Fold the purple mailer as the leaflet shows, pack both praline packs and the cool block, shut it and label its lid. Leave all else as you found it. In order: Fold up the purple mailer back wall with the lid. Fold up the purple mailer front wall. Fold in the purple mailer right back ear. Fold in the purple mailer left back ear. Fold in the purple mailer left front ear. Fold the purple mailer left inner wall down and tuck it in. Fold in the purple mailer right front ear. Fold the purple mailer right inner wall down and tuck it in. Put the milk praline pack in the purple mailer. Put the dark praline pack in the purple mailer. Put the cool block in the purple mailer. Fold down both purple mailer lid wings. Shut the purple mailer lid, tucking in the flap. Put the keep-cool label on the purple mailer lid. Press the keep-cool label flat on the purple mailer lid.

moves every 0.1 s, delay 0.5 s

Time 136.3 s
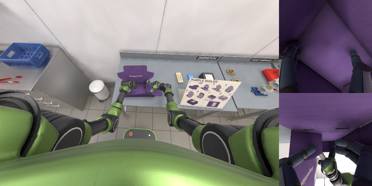C564 R518724374417555497505504400045t500468630i512530631m488530631e559653282 L482730374492599508576501565126t500576645i512425646m488425646e451657276

R527486500517484478500
R531479492525477479500 Li500497499
R530474483529471481500
R524476473528466484500 Lt500496502i500498499
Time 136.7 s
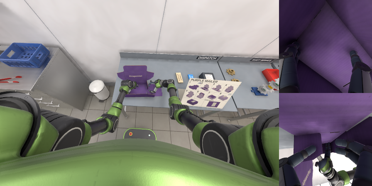C564 R526723373423562482518494402045t500468630i512530631m488530631e561649290 L482730373492599508576501565126t500575645i512425647m488425646e451657276

R517481464526463486500
R511488457523460489500 Lm500507502
R506494452522459490500 Lt500495502
R502503453520461492500
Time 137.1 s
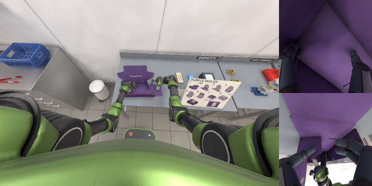C564 R535720374444581483532502405045t500468630i512530631m488530631e561651285 L482730373492599508576501565126t500576645i512425646m488425647e451657276

R499513457518464494500
R497525468519470494500
R496537482521475494500 Li500498500
R497536496521477494500 Lm500508503
